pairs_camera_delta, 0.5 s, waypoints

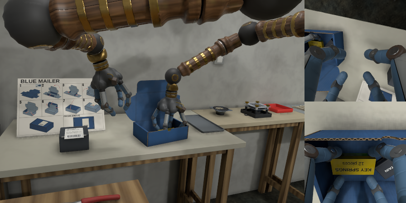R 82 146 1171, -7 96 28, -96 -14 24, 86, tips 0 -53 179, 53 -1 179, 0 53 179, -52 0 179. L -155 26 961, 26 88 39, -24 45 -86, 61, tips 0 41 179, 41 0 179, 0 -40 179, -41 0 179. Base. Camera 457, 5 -97 -24

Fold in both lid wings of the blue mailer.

R: position x=+3 y=-38 z=-10 grip=-1 thumb thumb_x=+0 thumb_y=+1 thumb_z=+0 index index_x=+0 index_y=+0 index_z=+0 middle middle_x=+0 middle_y=+0 middle_z=+0 ring ring_x=+0 ring_y=+0 ring_z=+0 | L: position x=+0 y=+0 z=+0 grip=-1 thumb thumb_x=+0 thumb_y=+1 thumb_z=+1 index index_x=+0 index_y=+0 index_z=+0 middle middle_x=+0 middle_y=+0 middle_z=+0 ring ring_x=-1 ring_y=+0 ring_z=+0 | base forward=+0 left=+0 turn_left=+0.0
